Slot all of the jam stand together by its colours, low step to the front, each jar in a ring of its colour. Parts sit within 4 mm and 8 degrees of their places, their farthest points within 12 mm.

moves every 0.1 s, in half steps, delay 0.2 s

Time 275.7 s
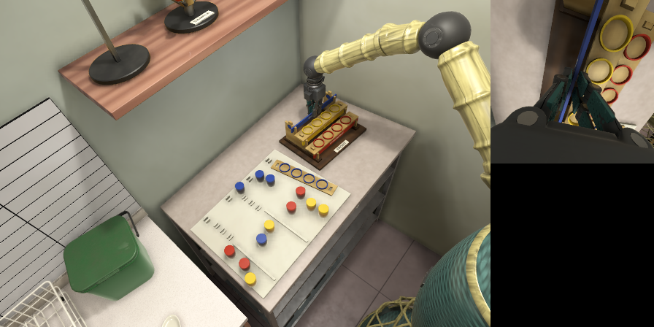C551 R537747514500600501565501424013e610628440

R485452454500522500500e496458466
R479468438500532500500e486458461
R478488431500538500540e474462456
R477502429499538499540e467466454
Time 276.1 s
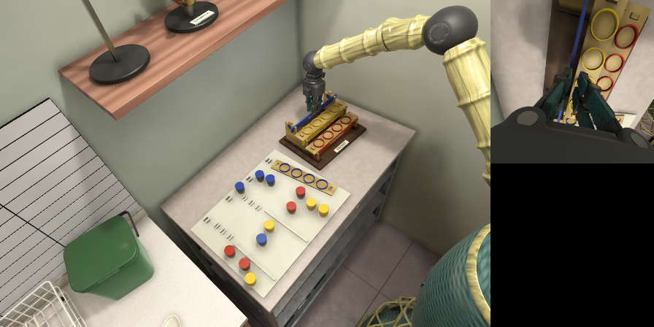C551 R535738509500600501559501419013e610621435

R477510429499538499540e464472457
R477512429500538500531
R478514428499538501500
R478516428499538501500
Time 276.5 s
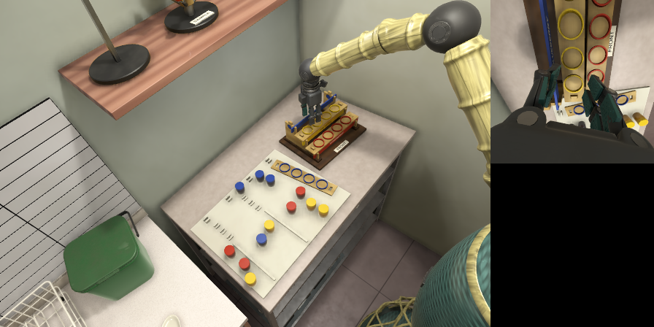C551 R530738494501600501533500406053e604613426

R478518431500538500500
R477518429500538500500
R477518429500538500500e460486453
R478520431500538500500e461490454
